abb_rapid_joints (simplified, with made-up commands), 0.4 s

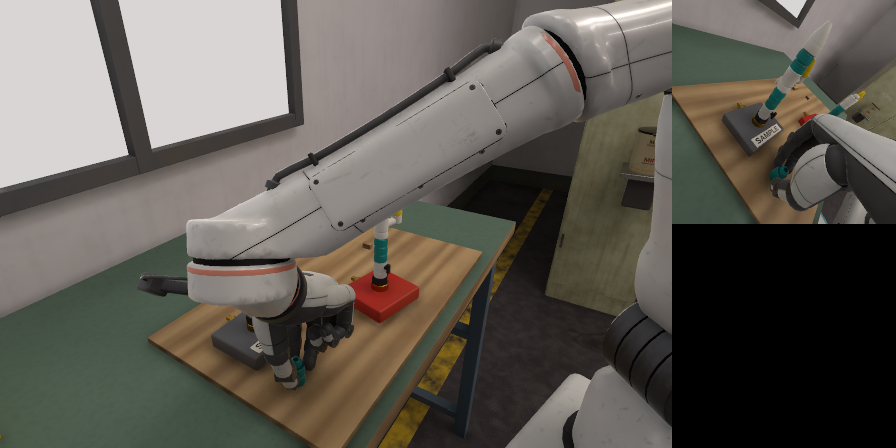R joints -57 8 111 -63 95 95, 407 297 863, 0 -1 -100, 58 -82 0, 17, tips 22 47 177, 34 86 178, 9 85 178, -14 57 94, -30 56 84. Torso joints 354. Camera 34 520 1290, 70 -57 -43, -64 -77 -2
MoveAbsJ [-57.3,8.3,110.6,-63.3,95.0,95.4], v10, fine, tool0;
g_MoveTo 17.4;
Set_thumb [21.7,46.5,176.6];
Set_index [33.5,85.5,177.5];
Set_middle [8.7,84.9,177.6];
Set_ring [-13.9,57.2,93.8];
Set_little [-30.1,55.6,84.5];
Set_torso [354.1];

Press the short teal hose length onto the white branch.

g_MoveTo 0.0;
Set_thumb [25.5,83.3,161.1];
Set_index [30.6,67.6,170.9];
Set_middle [7.7,68.3,169.2];
Set_ring [-13.8,57.0,86.8];
Set_little [-28.9,56.7,77.8];
